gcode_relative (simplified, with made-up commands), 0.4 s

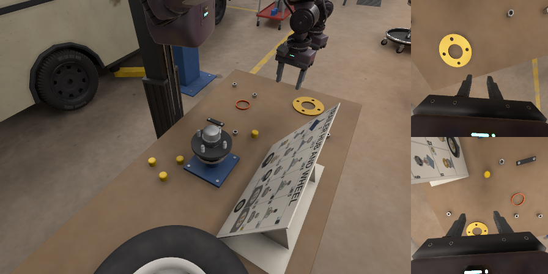R 462 -102 221, 0 1 -100, -91 41 0, 64. L 524 178 171, 0 0 -100, -78 63 0, 34. Base. Camera 427 -857 664, -25 66 -71, 95 32 -4

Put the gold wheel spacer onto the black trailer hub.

T1 G91 G1 X13.5 Y18.2 Z-1.3 A0.0 B0.0 C0.0 S92.8
T2 G91 G1 X9.0 Y7.0 Z2.0 A0.0 B0.0 C12.5 S64.4
M100 (base) 0.1 0.3 0.0
